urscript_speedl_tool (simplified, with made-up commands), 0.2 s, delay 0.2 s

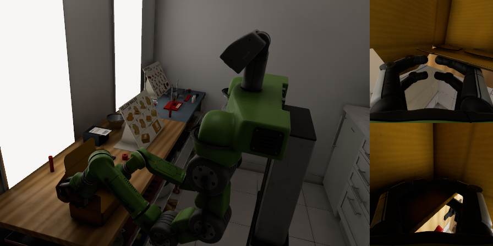R -298 819 1082, -65 73 20, -70 -68 22, 12, tips 18 -14 131, 18 14 131, -18 14 130, -18 -13 131. L -369 718 849, -54 80 26, 79 59 -18, 12, tips 18 14 130, 18 -14 130, -18 -14 130, -18 14 130. Base. Camera 848, 3 40 92, 100 -8 0

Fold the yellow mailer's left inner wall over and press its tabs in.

right: speedl(in_tool([0.000, 0.000, 0.000, 0.00, 0.00, 0.00]), a=5)
right: rq_move(230)
right: set_thumb([0.000, 0.000, 0.000])
right: set_index([0.000, 0.000, 0.000])
right: set_middle([0.000, 0.000, 0.000])
right: set_ring([0.000, 0.000, 0.000])
left: speedl(in_tool([0.037, 0.052, 0.076, 0.00, 0.00, 0.00]), a=5)
left: rq_move(229)
left: set_thumb([0.000, 0.000, 0.000])
left: set_index([0.000, 0.000, 0.000])
left: set_middle([0.000, 0.000, 0.000])
left: set_ring([0.000, 0.000, 0.000])
set_base([0.000, 0.000, 0.00])
